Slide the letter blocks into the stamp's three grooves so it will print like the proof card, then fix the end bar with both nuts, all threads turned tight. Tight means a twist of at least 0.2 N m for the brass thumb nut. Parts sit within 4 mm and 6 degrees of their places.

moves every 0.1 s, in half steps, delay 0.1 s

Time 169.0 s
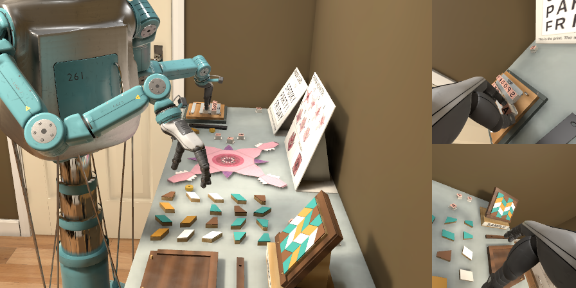C522 R487635527500600500570500429096t515488623i521606624m504606625e404609522 L495667760500600499491499400009t515470624i516437625m507456563e435611690

L497524506
L501510502502498499500t503485495i502515495m500499500
L502504499
hold
hold
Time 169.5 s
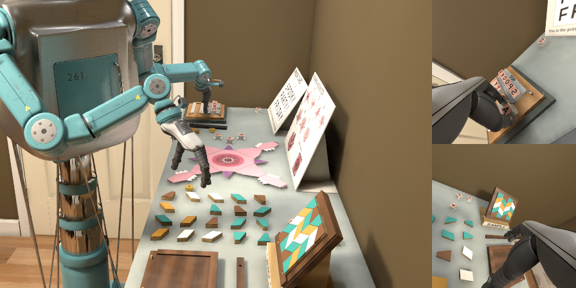C522 R487635527500600500570500429096t515488623i521606624m504606625e404609522 L494670761500600500495500400009t517470624i516437625m507455563e436612690

L500500500
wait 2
L496506502
L495512503
L496514500
L498514501
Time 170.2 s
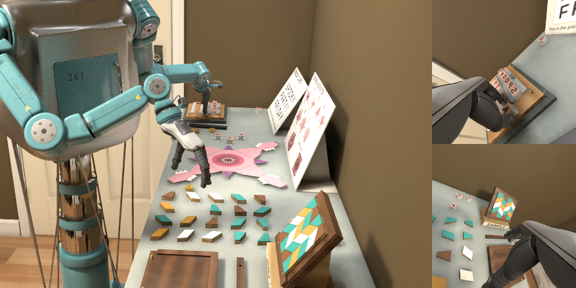C522 R487635527500600500570500429096t515488623i521606624m504606625e404609522 L493672761500600500495500400009t517470624i516437625m507455563e437612689

L499512503t500485496
L499510507
L500506513
L500504521t501488497i501511497
L500504534t500496499i500504499
